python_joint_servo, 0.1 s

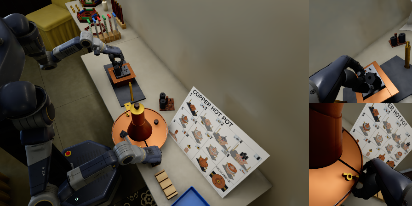R joints 104 45 -104 105 39 -53 8, 426 -353 829, 2 0 -100, 100 0 2, 37, tips 15 11 124, 15 83 126, 7 43 74, -10 40 66, -22 39 60. L joints 83 36 -84 117 33 -70 19, 468 238 932, 14 -13 -98, -99 4 -14, 0, tips 15 -38 124, 24 -55 125, 6 -52 125, -10 -43 56, -22 -42 51. Torso joints 600. Base. Camera 287 -706 1741, 25 57 -79, 91 -41 -1
right.servo_j([1.807, 0.793, -1.808, 1.837, 0.675, -0.931, 0.144])
right.gripper.move(0.037)
right.move_thumb(0.015, 0.011, 0.124)
right.move_index(0.015, 0.083, 0.126)
right.move_middle(0.007, 0.043, 0.074)
right.move_ring(-0.010, 0.040, 0.066)
right.move_little(-0.022, 0.039, 0.060)
left.servo_j([1.451, 0.634, -1.474, 2.050, 0.583, -1.216, 0.333])
left.gripper.move(0.000)
left.move_thumb(0.015, -0.038, 0.124)
left.move_index(0.024, -0.055, 0.125)
left.move_middle(0.006, -0.052, 0.125)
left.move_ring(-0.010, -0.043, 0.056)
left.move_little(-0.022, -0.042, 0.051)
torso.move(0.600)
base.move(0.000, 0.000, 0.000)

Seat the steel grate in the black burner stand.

right.servo_j([1.809, 0.793, -1.809, 1.837, 0.675, -0.930, 0.144])
right.move_little(-0.021, 0.039, 0.060)
left.servo_j([1.477, 0.624, -1.490, 2.053, 0.584, -1.209, 0.319])
left.move_thumb(0.015, -0.046, 0.121)
left.move_index(0.022, -0.050, 0.123)
left.move_middle(0.006, -0.049, 0.123)
left.move_ring(-0.011, -0.043, 0.055)
left.move_little(-0.021, -0.041, 0.051)
